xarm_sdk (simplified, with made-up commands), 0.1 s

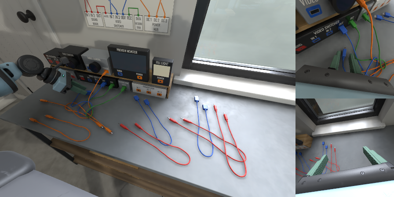R 505 -343 264, 69 11 -71, 15 -99 -1, 110. L 559 460 38, 41 -44 -79, -73 -68 0, 27. Base. Head 17 46. Camera 230 24 433, 67 21 -72, 29 -96 0
right.set_servo_cartesian([505.0, -343.2, 263.6, -179.3, -44.7, 8.2])
right.set_gripper_position(850)
left.set_servo_cartesian([559.0, 459.7, 38.2, 179.9, -37.4, -46.9])
left.set_gripper_position(210)
base.move(0.0, 0.0, 0.0)
head.move(17.1, 45.8)

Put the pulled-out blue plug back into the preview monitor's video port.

right.set_servo_cartesian([505.0, -343.3, 263.7, -179.3, -44.7, 8.2])
left.set_servo_cartesian([560.6, 458.3, 29.6, 180.3, -37.5, -47.7])
